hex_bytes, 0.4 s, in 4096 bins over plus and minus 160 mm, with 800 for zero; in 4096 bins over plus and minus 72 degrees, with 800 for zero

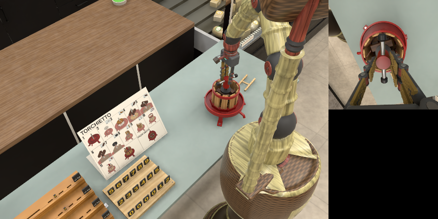R 271 1171 1193, 1 100 0, -49 0 87, 34. Base. Camera 1415, -4 76 65, 100 5 0

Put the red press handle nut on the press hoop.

8017FF8117FA7FF80B9F0800800800
